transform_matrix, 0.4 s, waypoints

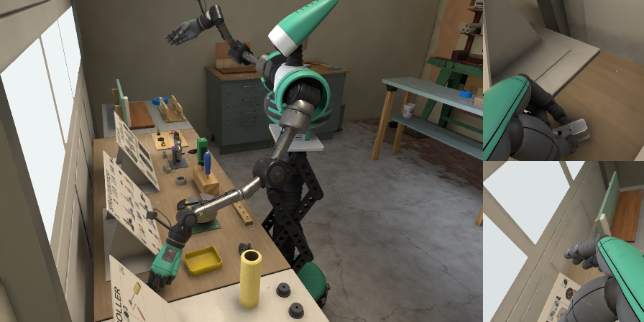R 508 -222 633, 76 40 -51, 40 -91 -11, 96, tips 15 -12 123, 21 106 124, 4 106 125, -13 107 122, -28 104 102. L 532 601 25, 37 -8 -92, -20 -98 0, 3, tips 15 -33 124, 16 -59 125, 6 -44 70, -10 -40 62, -21 -39 56. Base. Camera 347 1384 832, -9 -89 -45, -100 9 3
right matrix: 0.508 0.405 0.761 0.508 0.120 -0.907 0.403 -0.222 0.853 -0.113 -0.509 0.633; gripper: 0.096; thumb: 0.015 -0.012 0.123; index: 0.021 0.106 0.124; middle: 0.004 0.106 0.125; ring: -0.013 0.107 0.122; little: -0.028 0.104 0.102
left matrix: 0.905 -0.204 0.374 0.532 -0.188 -0.979 -0.078 0.601 0.382 0.000 -0.924 0.025; gripper: 0.003; thumb: 0.015 -0.033 0.124; index: 0.016 -0.059 0.125; middle: 0.006 -0.044 0.070; ring: -0.010 -0.040 0.062; little: -0.021 -0.039 0.056
base: 0.000 0.000 0.000

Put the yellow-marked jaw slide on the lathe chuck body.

right matrix: 0.508 0.405 0.760 0.508 0.120 -0.907 0.403 -0.222 0.853 -0.114 -0.509 0.633
left matrix: 0.899 -0.230 0.372 0.531 -0.212 -0.973 -0.088 0.600 0.382 0.000 -0.924 0.037; gripper: 0.000; thumb: 0.017 -0.049 0.119; index: 0.018 -0.043 0.120; middle: 0.006 -0.044 0.066; ring: -0.010 -0.041 0.057; little: -0.021 -0.040 0.052
